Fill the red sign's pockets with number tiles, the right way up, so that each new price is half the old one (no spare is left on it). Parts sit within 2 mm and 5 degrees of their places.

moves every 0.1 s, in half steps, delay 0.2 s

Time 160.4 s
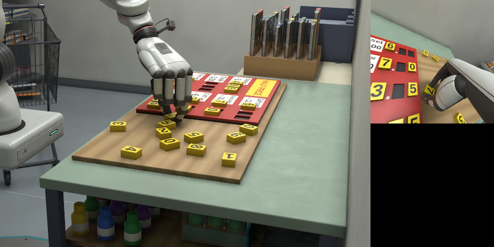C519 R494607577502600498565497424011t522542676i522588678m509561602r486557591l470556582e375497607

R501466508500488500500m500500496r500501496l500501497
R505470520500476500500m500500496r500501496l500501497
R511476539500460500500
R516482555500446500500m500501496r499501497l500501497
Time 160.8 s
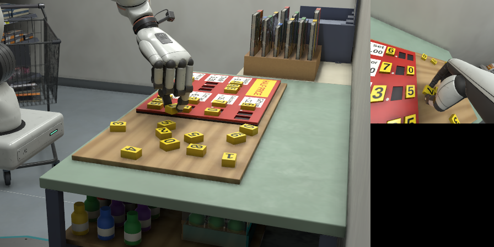C519 R494600578502600497568497427011t522542676i522587678m509562597r486557586l470557578e372496607

R519488564500444500500
R521490568502448498500r499502498l500501499
R523490572502452498500
R521492570502456498500
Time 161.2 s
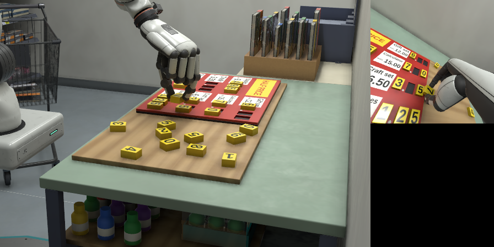C519 R498596589502600497589497455012t522542676i522587678m509563592r486558582l469558574e368496608

R521496570504458500500
R521498572504460500500
R521500572504462498500
R521500572504460498500
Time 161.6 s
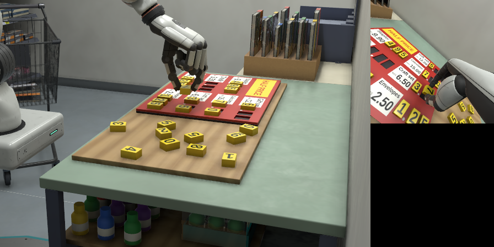C519 R503595604503600498599497487012t522542676i522587678m509563592r486560582l469559574e370496608

R523502572502460500500
R523504570502458500500
R521506572504452500500
R521504572504448498500
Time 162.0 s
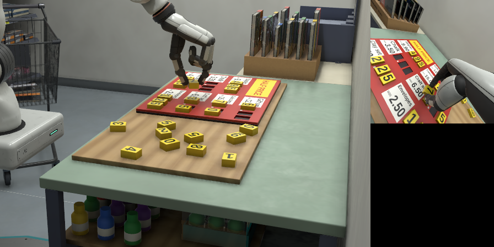C519 R508595619503600499599497517012t522542676i522587678m509563592r486560582l469559574e377497608

R521506570504444498500
R521506570504436500500
R523508572504428500500
R521508570504426500500
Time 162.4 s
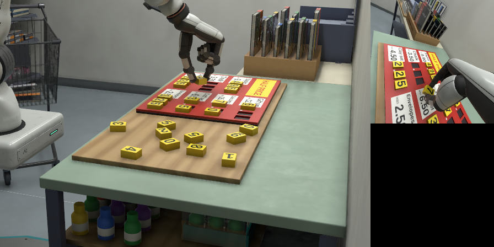C519 R513596635503600500585497552012t522542676i522587678m509563592r486560582l469559574e388499609

R518508561504434502500
R514508551504444502500
R509510535504460500500
R505510520504478500500
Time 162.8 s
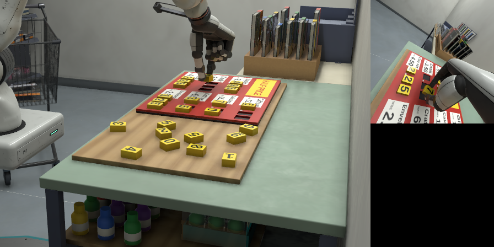C519 R518598650502600501547498588012t522542676i522587678m509563592r486560582l469559574e406505610

R500504506502490502500
hold
R498498500502500500500
hold
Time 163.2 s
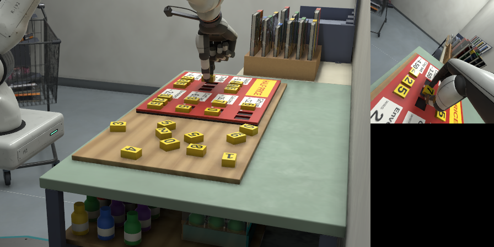C519 R520600655501600503528497596012t522542676i522587678m509563592r486560582l469559574e415510612

hold
R498504498500502500500
R498510500
R498514500
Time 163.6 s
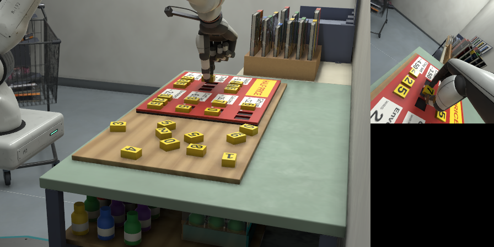C519 R520600655501600503528496596012t522542676i522587678m509563592r486560582l469559574e415510612

R498514500
R498512498
R496508498t500504499i500496499
R496504498t500501500i500499500
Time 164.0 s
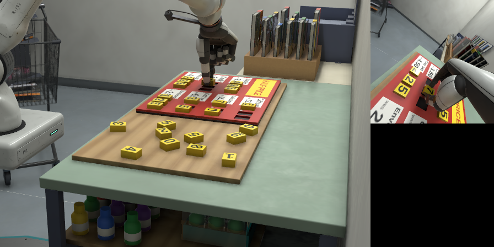C519 R520603655501600503529497596012t522542676i522587678m509563592r486560582l469559574e416511612

R498500500t500499500i500501500
Rt500499500i500501500
Rt500498500i500502500
R496498498t500498500i500503500
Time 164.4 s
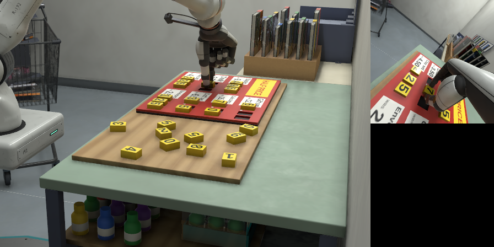C519 R520605655501600503529497596013t522541676i522588678m509563592r486560582l469559574e416511612

Rt500497500
Rt500498500i499504500m500500503r500499503l500498503
Rt500498500i499504500m500501506l500498505
R498492500t500494500i499509500m500499506r500498508l500499505
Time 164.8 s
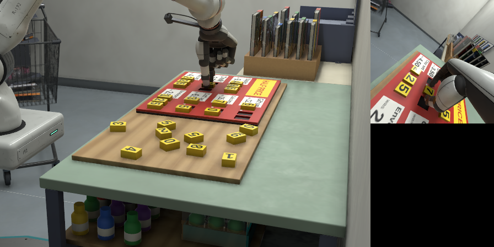C519 R520605655501600503529497596017t521539676i522591678m509563592r486560582l469559574e416511612

R498486500i500507500m500500504l501500504
R498476498m499500503r500499506l501501504
R496472496m499500503l501500502
R493468481500502500500t500499501m500500503r500500503l500500502
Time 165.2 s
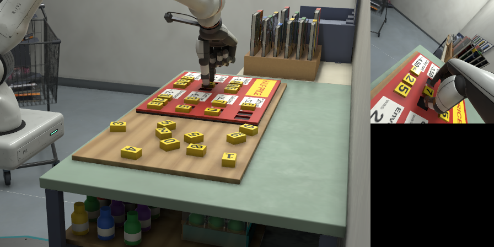C519 R520604655501600503529497596026t521534676i521599678m509562598r486557589l469557580e416511612

R487470461500506500500m500500503
R477474430500512500500m500500503r500500502l500499502
R467482403500516500500m500500503l501499501
R462488387500518500500m500500503l501499501
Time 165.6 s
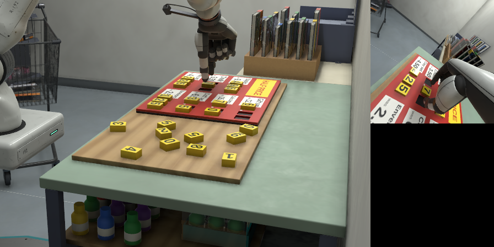C519 R519598651501600503531497595029t521532677i522601678m509562601r486557593l469557583e412509610

R460492383500518500500l501499501
R461496379500520502500m500500502
R461498379498520502500
R461502377498520502500
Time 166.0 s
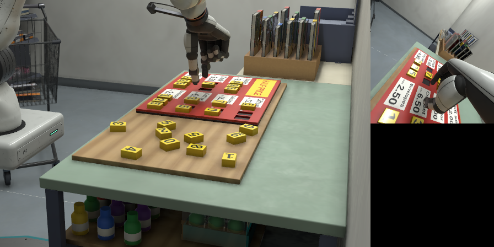C519 R511595629503600504543495590029t521532677i522601678m509562605r486557594l470556584e401503604

R461504379498518502500
R459506377498518502500
R461508379498520502500
R461510379498520504500
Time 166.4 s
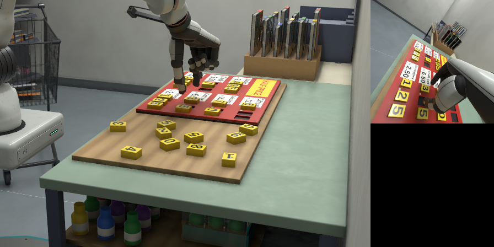C519 R503595603503600504556495583029t521532677i522601678m509562606r486557594l470555585e393501599

R461510381498518504500
R466512395496516502500
R472512414496514502500
R480512440498510502500
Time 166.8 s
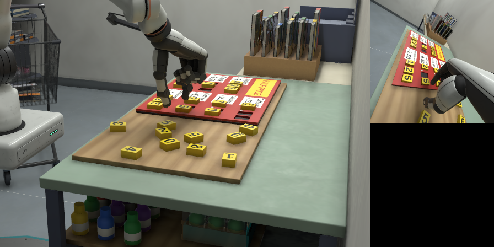C519 R495597577503600504568495574029t521532677i522601678m509562606r486557594l470555585e390500595

R489512463
R495508486498502500500
hold
hold
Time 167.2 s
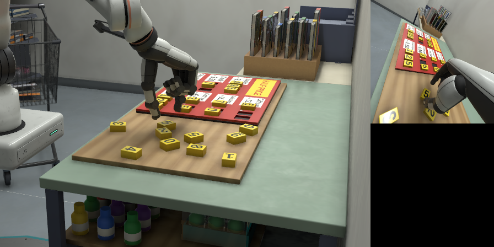C519 R490600563503600503573496568029t521532677i522601678m509562606r486557594l470555585e390501591

hold
hold
hold
R500498502
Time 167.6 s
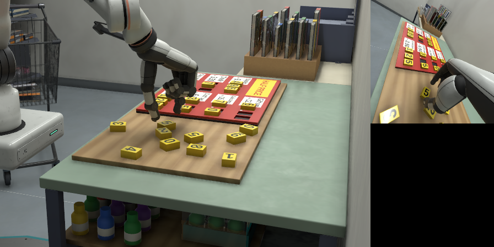C519 R490600562503600503573496568029t521532677i522601678m509562606r486557594l470555585e390501591

hold
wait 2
R498508500500502500500
R496516500
R496522500
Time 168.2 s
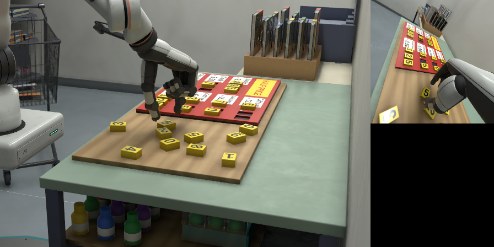C519 R490600562503600503573496568029t521532677i522601678m509562606r486557594l470555585e390501591

R498522500t500503500i499498500
R498518500t501504499i500498500m500500499
R498512502t500506499i500495499m500500496r500501496l500501497
R498506502t500504500i500496500m499500500r500501500l501500500
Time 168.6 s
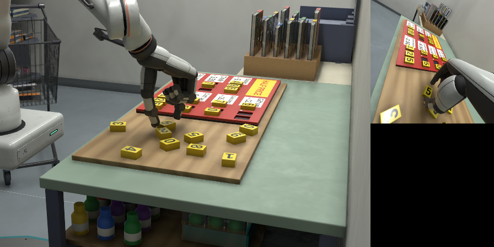C519 R490604562503600503574496567029t521532677i522601678m509562606r486557594l470555585e391501590

R498504500t500503500i500496500m500500501r500500501l500500501
Rt500502501
Rt500503500i500496500m500500501
Rt500504500i500496500
